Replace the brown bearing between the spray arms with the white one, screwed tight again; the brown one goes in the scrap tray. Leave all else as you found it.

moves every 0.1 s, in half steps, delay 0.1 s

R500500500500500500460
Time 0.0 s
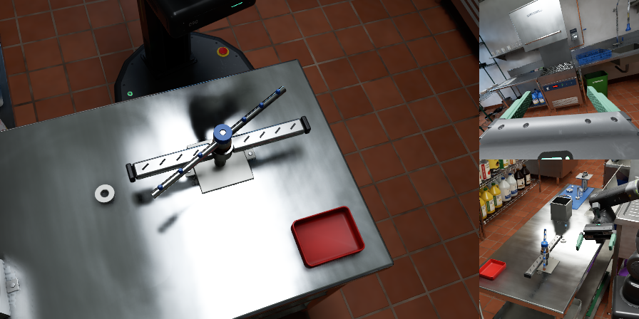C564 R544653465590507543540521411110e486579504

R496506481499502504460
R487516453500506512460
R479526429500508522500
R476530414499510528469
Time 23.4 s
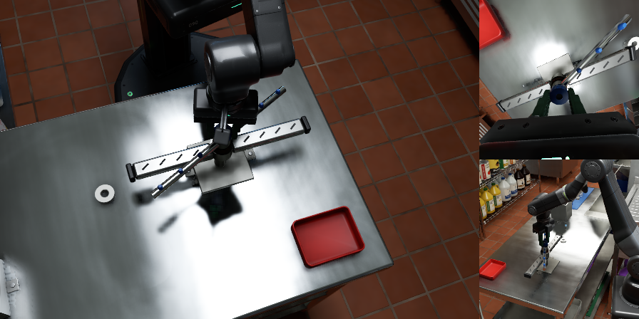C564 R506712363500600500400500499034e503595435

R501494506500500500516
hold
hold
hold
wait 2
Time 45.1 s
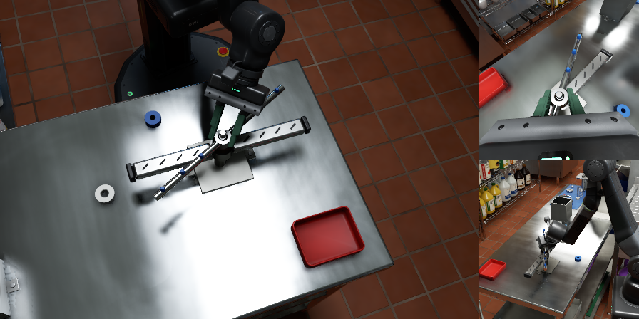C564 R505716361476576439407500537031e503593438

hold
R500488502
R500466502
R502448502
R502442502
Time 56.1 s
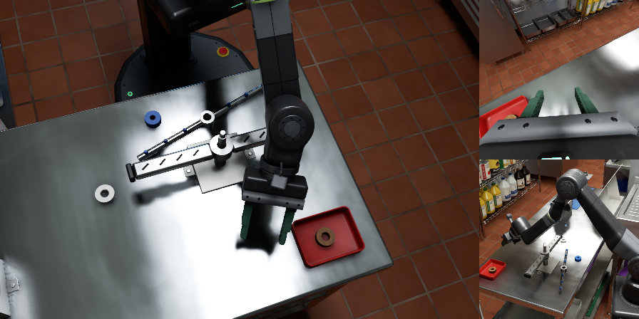C564 R520720313491574434400495508062e508613414

R398494503504476503500
R399498507502476502500
R398498509500476502500
R400498512500476502500
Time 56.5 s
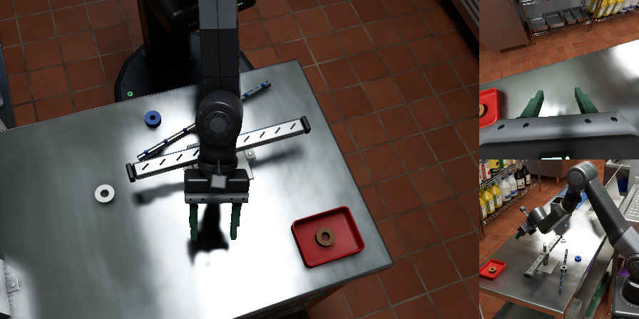C564 R500720313501576435401493491062e496610414

R401500516498476502500
R400502522498476502500
R401502526498478500500
R403502530496480499500
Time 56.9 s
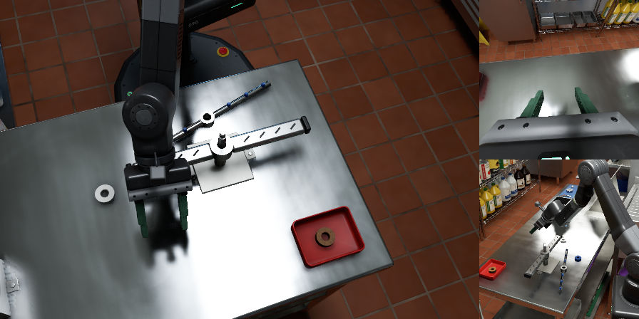C564 R477720316512575435404491473062e478609415

R404506535496482499500
R409510542496482499500
R417516553498484498500
R428526566501486496500
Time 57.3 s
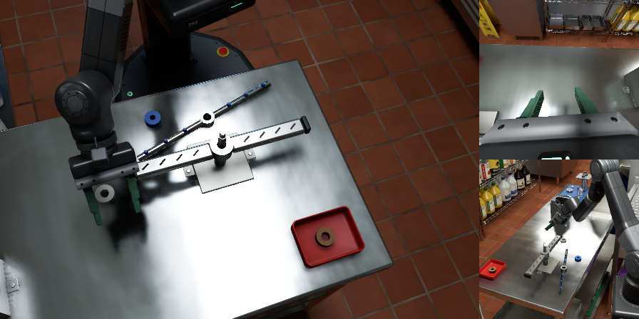C564 R453722325523573435410491458062e458611419

R458544573503486493500
R487558571506484491500
R501556547506486491500
R506544522505490495500
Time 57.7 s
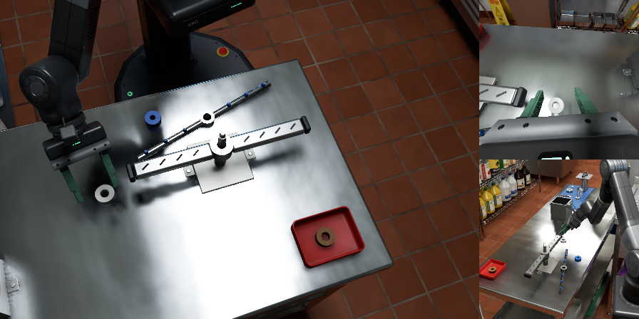C564 R446731339533573440414496448062e449614420

R506528509503494496500
R505510505
R502500502
hold
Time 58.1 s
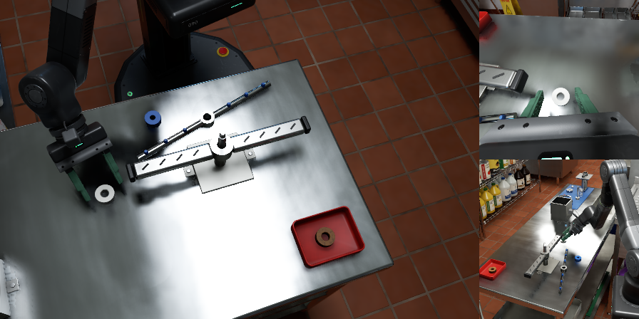C564 R446738342538573443417500444062e446619418

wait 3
R502498502
hold
hold
R503518496
R501536494500500500460
R501528496500500500460
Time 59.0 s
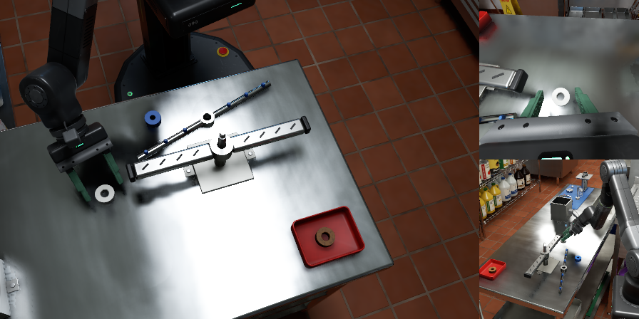C564 R447741341538573443417500444062e445622415

R502506500500500502460
hold
hold
R500500502500500498460
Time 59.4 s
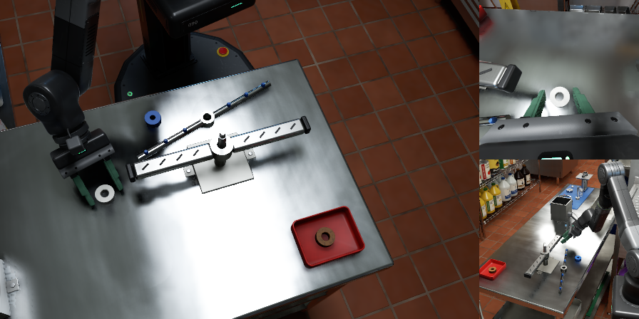C564 R447743341538573443417499444037e445622415

R500500502500500498490
R500500502500500500490
R502500502500500502490
hold
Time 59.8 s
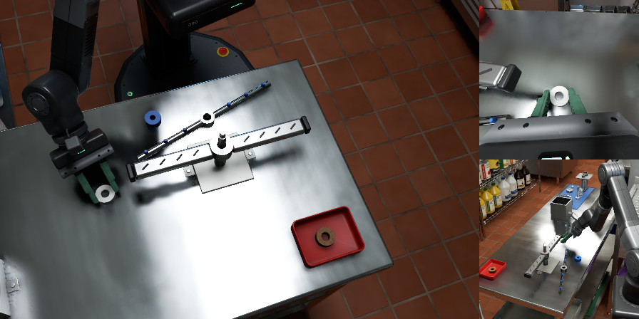C564 R447743341538573443417500444036e445622415

hold
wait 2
R502484502
R500466502500502500500
R498438500501512504500
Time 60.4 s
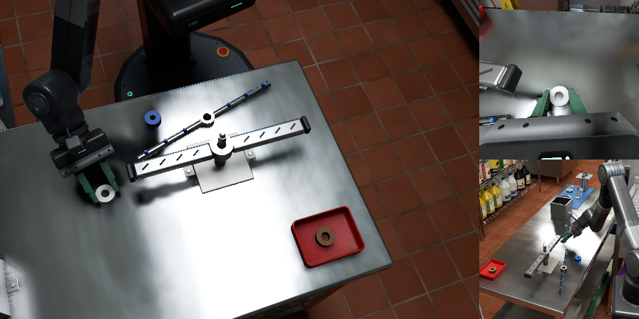C564 R447742341538573443417500444036e445621415

R496416499503522507500
R504406503505528507500
R515410507505532507500
R538422513505534505500
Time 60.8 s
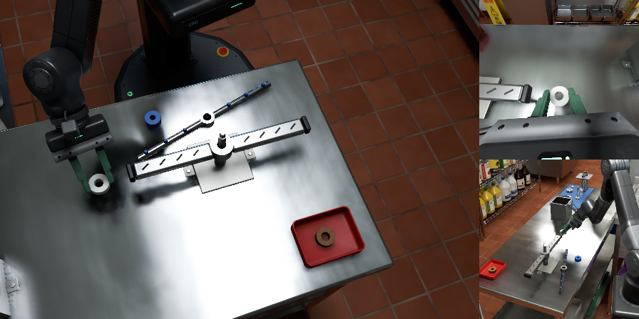C564 R447723341524576440408497460036e457604427

R557436521507534503500
R570450526508534501500
R578462529504534501500
R582468530502534500500
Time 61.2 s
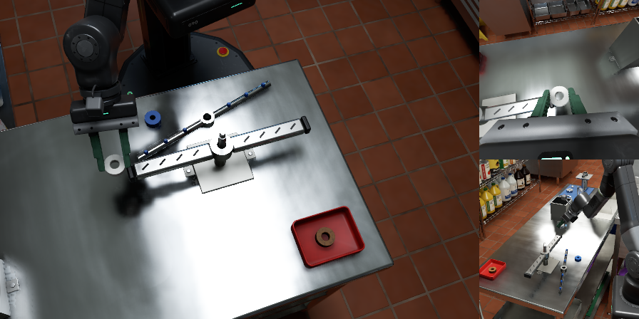C564 R460710345506580440401497485036e473593438

R585472533500534500500
R587476533498532500500
R589478533494528499500
R589478533490524500500
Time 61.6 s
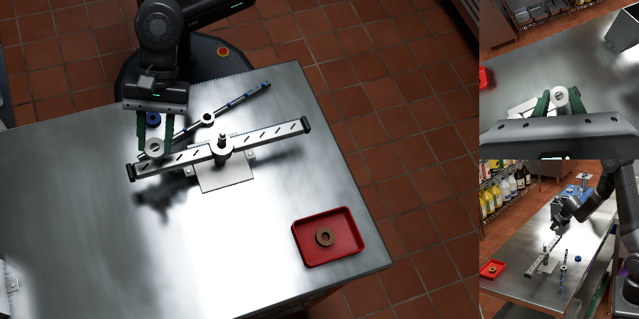C564 R479704352491579439401497511036e487588446

R589480533488520498500
R591486534489516496500
R585494533490512498500
R560508526494508499500
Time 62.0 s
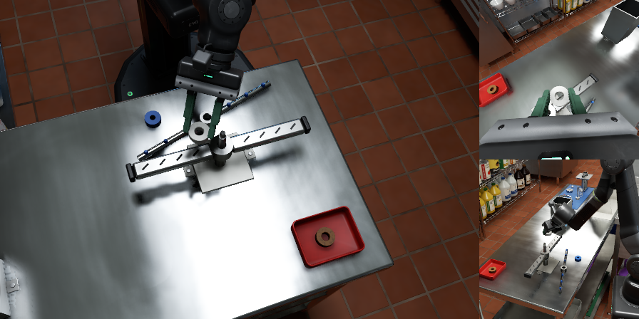C564 R499701359482574435403499525036e496586451

R533520517500506500500
R513516507
R504506503
hold
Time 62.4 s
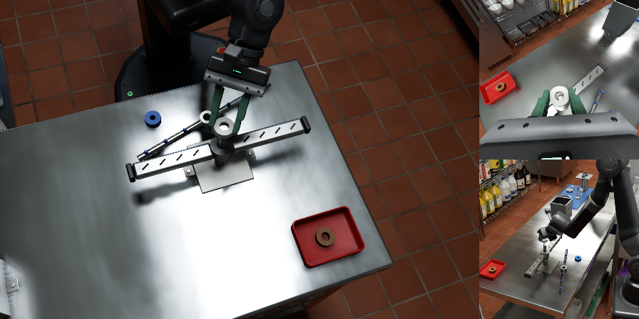C564 R506704362480573435404499529036e500587449

hold
hold
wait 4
R498510502
R498522502
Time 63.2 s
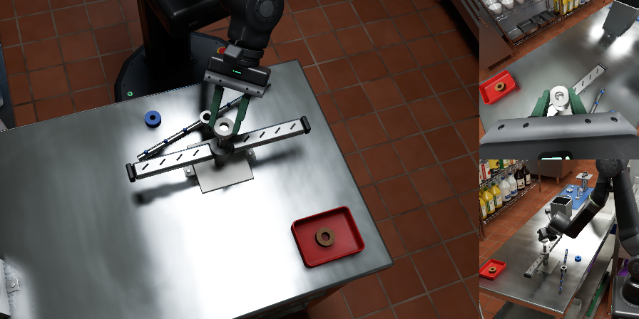C564 R505705362480573435404499529036e499588448

R500528502
R502528502
R500526502
R499528504500500498500
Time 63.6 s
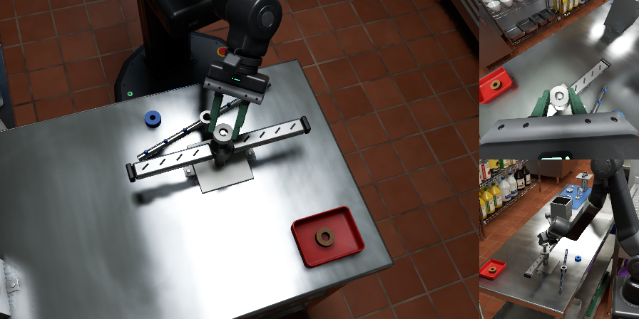C564 R505710362480573435404499529036e500590444

R499540504
R500548502
R500534500
R500514502
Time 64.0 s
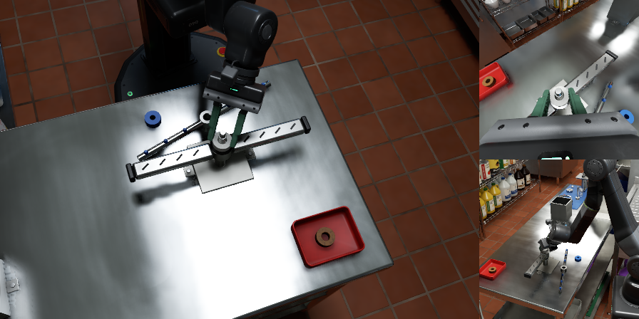C564 R505720362480573435404500529036e499595435

hold
hold
hold
R500502502500500500526
hold
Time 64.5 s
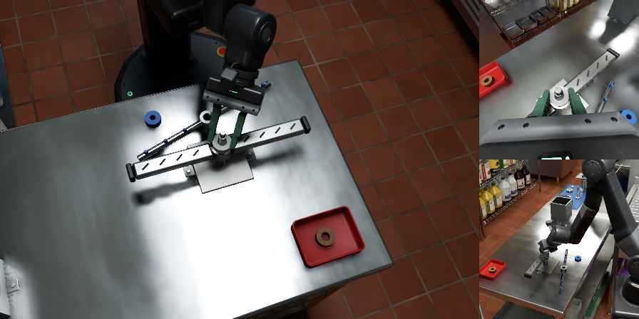C564 R505720362481573435404500529036e499595434

hold
hold
hold
hold
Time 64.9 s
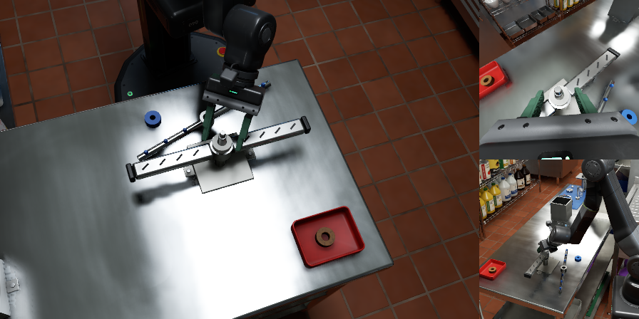C564 R505721362481573435404500529062e499595434

R500484502
R500462502
R502444502
R500432502
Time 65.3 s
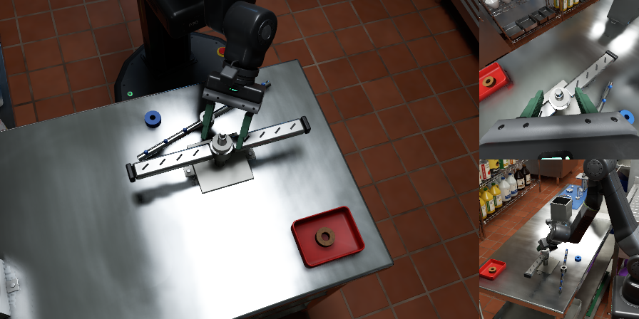C564 R505717362481573435404500529062e499593437

R494444521500502502500
R483474556500508500500
R475506577502514500500
R474532581502516500500
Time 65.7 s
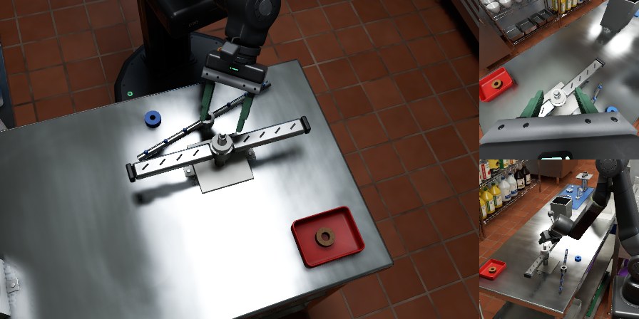C564 R504707367479573436405500531062e498587450

R478552573502518498500
R478568561502518498500
R483580546502516500500
R488584530502516500500
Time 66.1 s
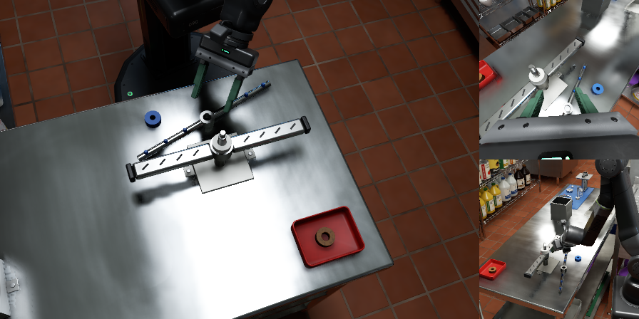C564 R498719384470575440411500545062e501591441

R494574519502514498500
R498554510502508498500
R499532504
R500514502500502500500
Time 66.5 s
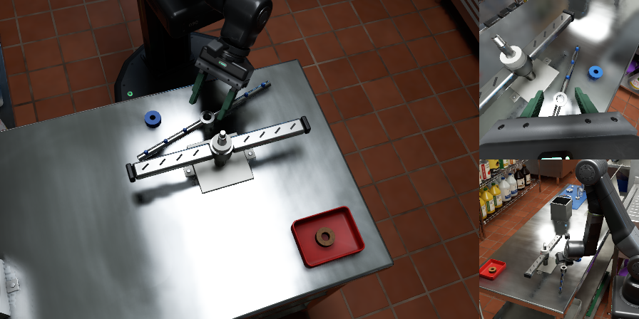C564 R497734388466576444415500552062e505600427

R500504502
hold
hold
hold
R498516502
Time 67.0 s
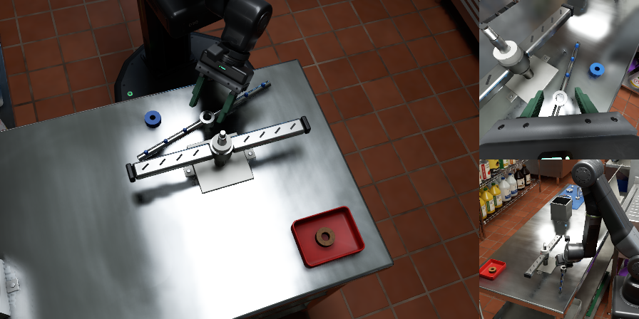C564 R497735388465575444415500553062e505601427

R498532502
R500536500
R502530500
R500516502
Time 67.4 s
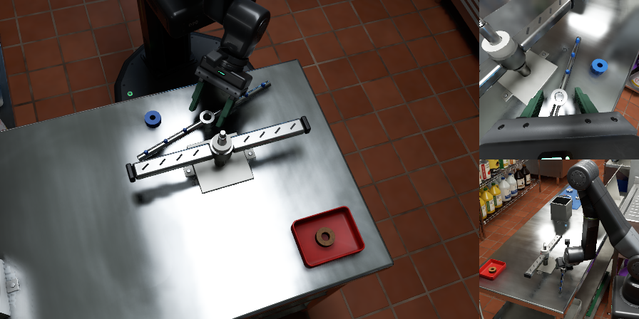C564 R497742388465575444415500553062e506608419

R500504502
hold
R500498502500500500460
R500498502500500500460
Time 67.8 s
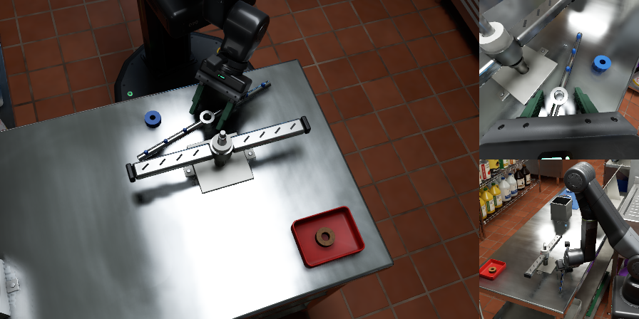C564 R497743388465575444415500553062e506609418

R500500502500500500460
R500500502500500500460
R500498502500500500469
hold
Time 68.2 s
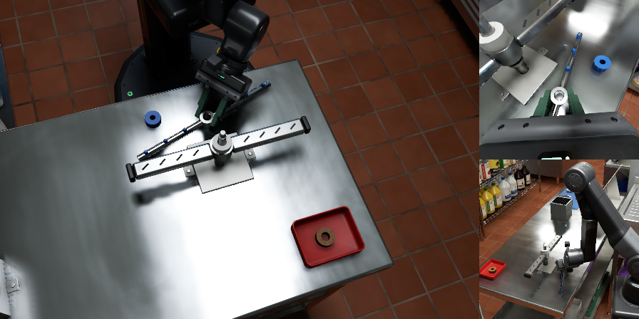C564 R497743388465576444415500553031e506609418

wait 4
R500484502
R500466502
R500440502500498500500
R502418502500494500500
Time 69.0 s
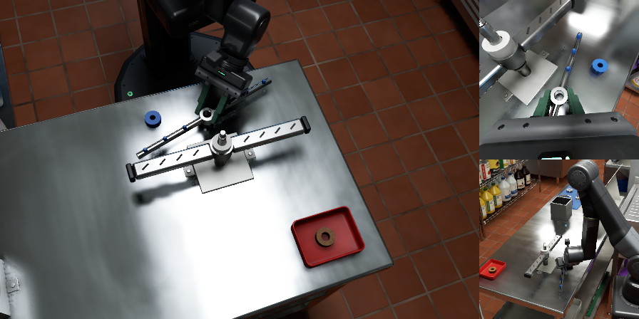C564 R497738388466576445415500553031e506605422

R502406498498494500500
R504406489498494502500
R510414471500492502500
R515422454500490500500
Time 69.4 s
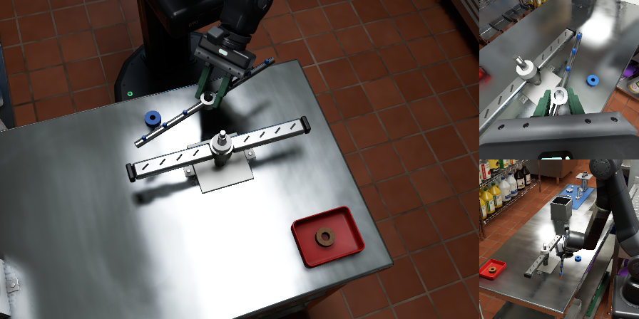C564 R497718386468576443412500548031e501590443

R519432441498490500500
R523440431498492502500
R526450426500494502500
R524464429500494500500
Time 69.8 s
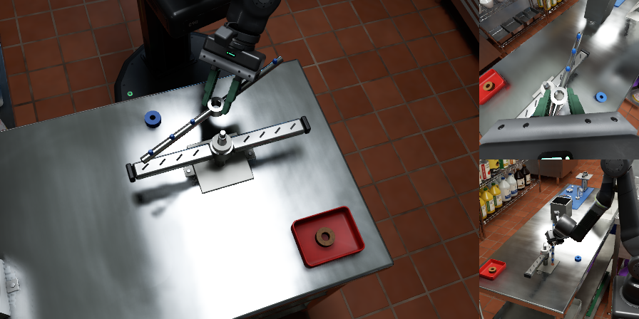C564 R503703369473576441409500542031e501586454

R516490450
R509512473498496502500
R504512491
hold
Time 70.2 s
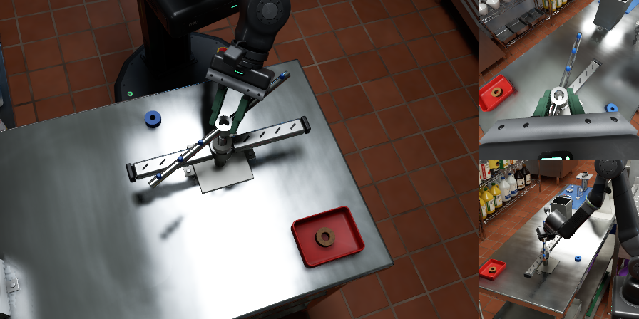C564 R505704361474575440408500539031e503588449

hold
hold
R500510502
R500520502
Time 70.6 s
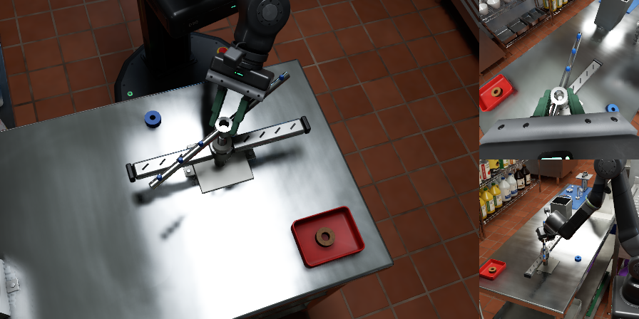C564 R505704362474575439408500539031e503588449

R500526502
R500526502
R502526502
R501526504
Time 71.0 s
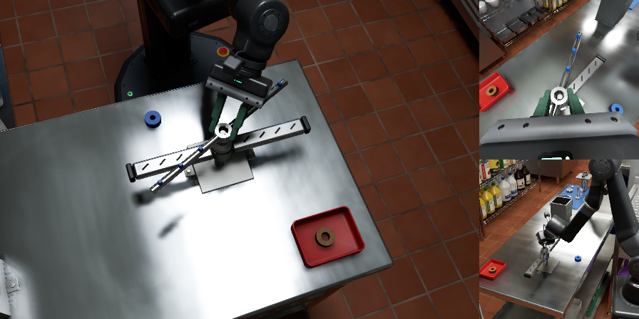C564 R505711361474575439408500539031e503591443

R499524504
R500526502500500498500
R500516502
R500506502
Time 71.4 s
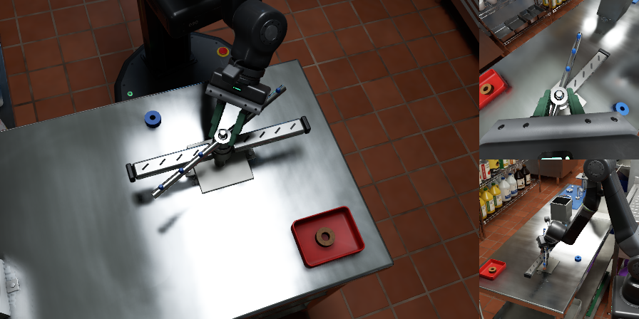C564 R505716361475576440408500539031e503593438

hold
R502500502
hold
hold
R500500502500500500531
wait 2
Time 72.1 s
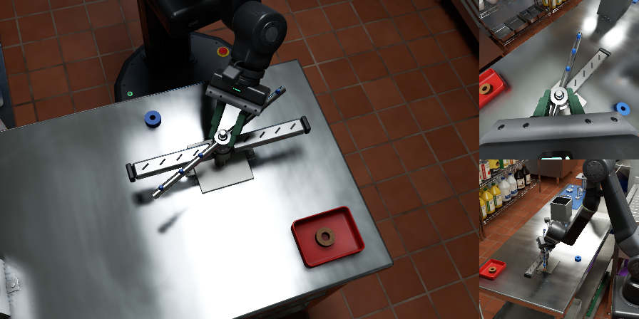C564 R505717362474575439408500539031e504594438

hold
hold
hold
R500478502
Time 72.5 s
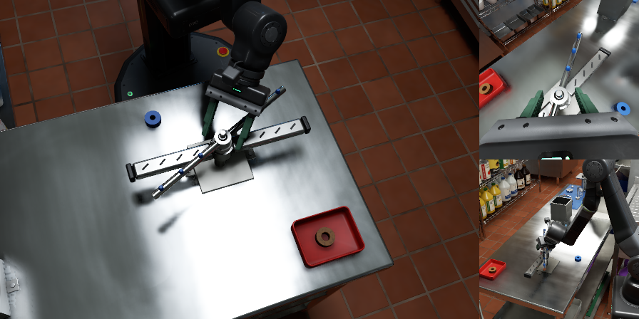C564 R505717362474575440408500539062e504594438

R500440502
R488424510504500499500
R463436525513500494500
R442468536520502492500
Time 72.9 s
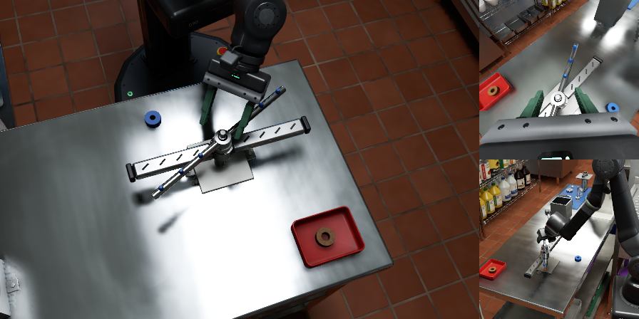C564 R502704364476579443408500539062e501587451

R428502545524502490500
R424530549529502489500
R426542547531502488500
R433552544533502488500
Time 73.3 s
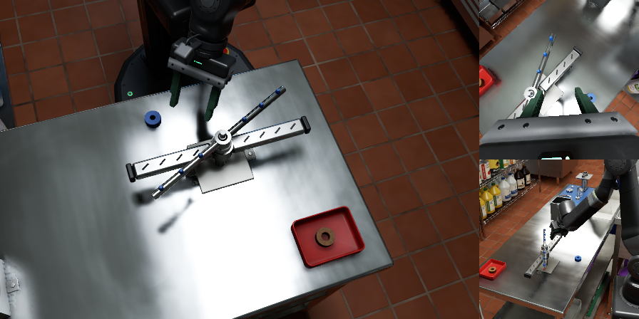C564 R486708374484590460408501540062e495585455

R438558545533502488500
R443562544531502488500
R445568541531502488500
R452574536530500490500
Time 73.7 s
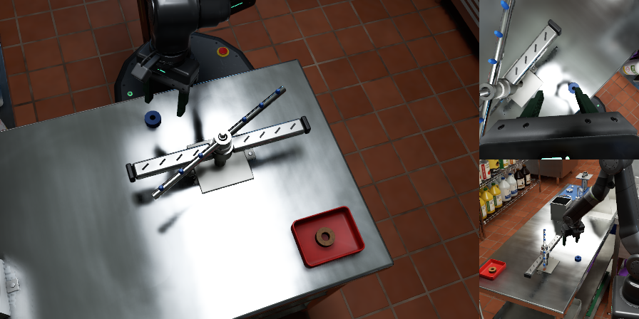C564 R473722383493598483409501541062e490589444

R462580529526500491500
R475572522520502492500
R487554514513502494500
R494532509508500500500
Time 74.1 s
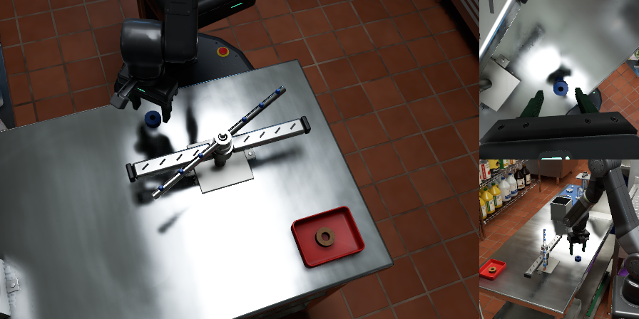C564 R467737387500600499409501542062e485598429

R499512504
R502502502500500500500
hold
hold
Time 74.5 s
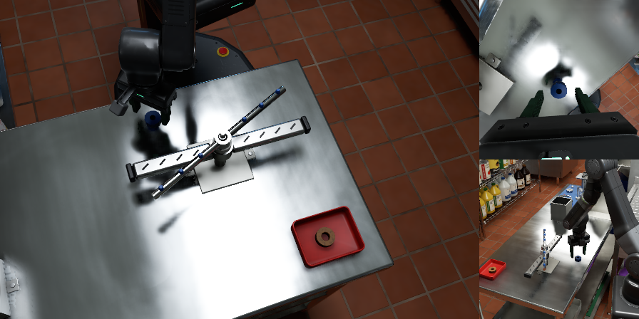C564 R467739388500600500409500542062e485599427

hold
R502522502
R502540502500500500460
R502530502500500500460
R502508502500500500460
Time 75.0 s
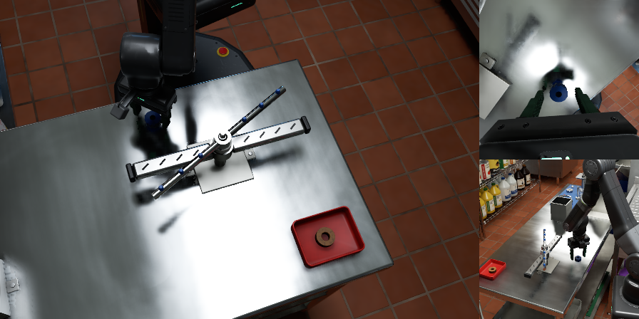C564 R467744388500600500409500542062e485602423

R502498502500500500460
R500498502500500500490
R500498502498500500490
R500498502498500500490
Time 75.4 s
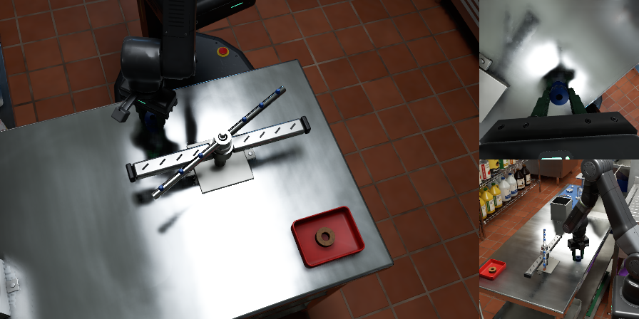C564 R467745388500600500409500542036e484603422

hold
hold
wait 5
R502484502
R504466501500498500500
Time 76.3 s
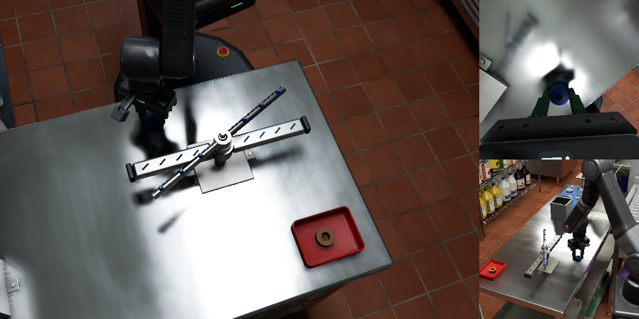C564 R467745388500600500409500541036e484603422

R516440493500494500500
R529418485500488500500
R545414476500482500500
R557420468500478500500
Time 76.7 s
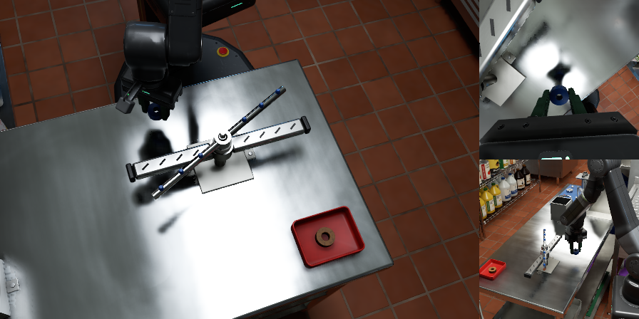C564 R473728384500600500406500533036e488594435

R564426461502476500500
R569432458500476500500
R572438455500476500500
R574442455500476500500
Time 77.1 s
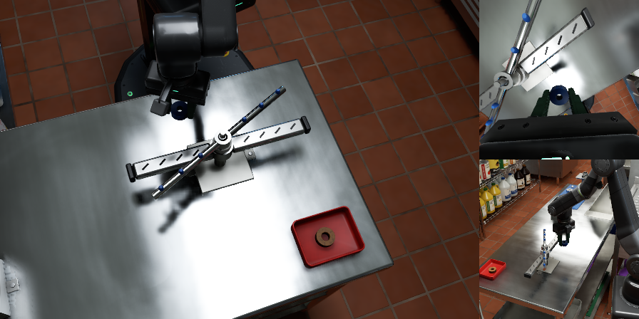C564 R488713374499600500401499515036e495591441

R578450454500478498500
R576462455500482498500
R560486463500486500500
R539506477500492500500
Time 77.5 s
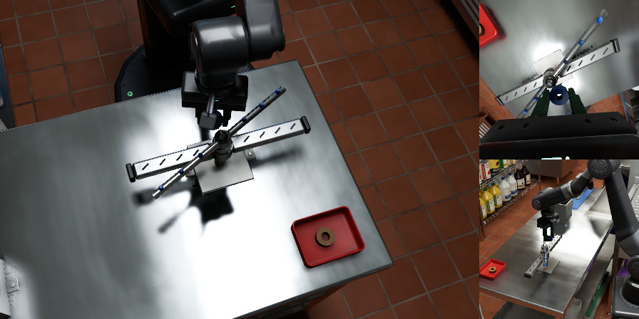C564 R504705364499600501400499501036e501592439

R518508489498496498500
hold
hold
hold
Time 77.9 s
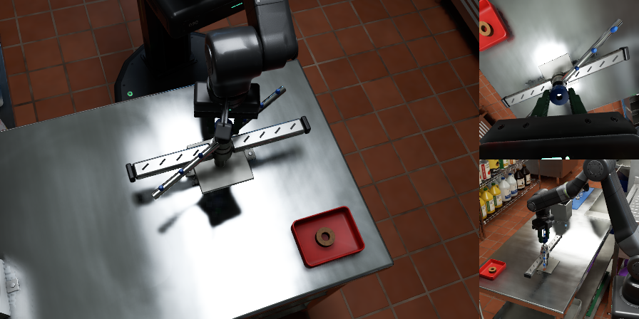C564 R506707363500600500400500499036e502593438

hold
R502506502
R501514504
R499516504
R500514502
